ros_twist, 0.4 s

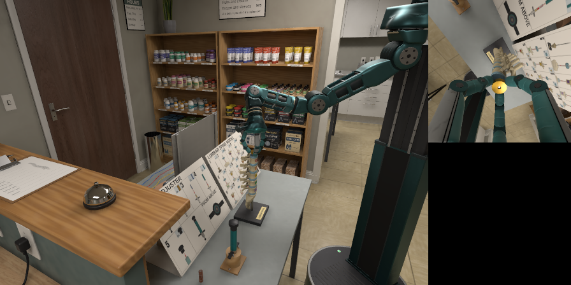R 586 -207 329, 0 -1 -100, -36 -93 0, 27, tips 0 -22 152, 18 10 151, -19 11 152. Base. Camera 1144 652 780, -37 -85 -37, -91 41 -3

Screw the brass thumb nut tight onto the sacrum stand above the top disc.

twist: {linear: {x: 0.001, y: 0.000, z: -0.001}, angular: {x: -0.01, y: 0.01, z: 0.00}}
gripper: {position: 0.007}
thumb: {thumb_x: 0.000, thumb_y: 0.027, thumb_z: -0.012}
index: {index_x: -0.032, index_y: -0.019, index_z: -0.018}
middle: {middle_x: 0.035, middle_y: -0.022, middle_z: -0.018}
cmd_vel: {linear: {x: 0.000, y: 0.000}, angular: {z: 0.000}}
